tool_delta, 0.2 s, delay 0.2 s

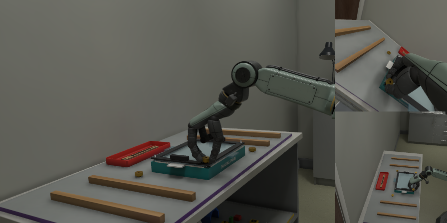R 93 290 1042, 0 100 0, -86 0 51, 15, tips 20 38 148, 31 72 150, 8 72 150, -13 50 68. Base. Camera 370, -1 15 99, 100 6 0

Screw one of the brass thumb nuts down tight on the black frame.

R501501499500499557486t501516495i498493498m500493497r500500500 B500500500
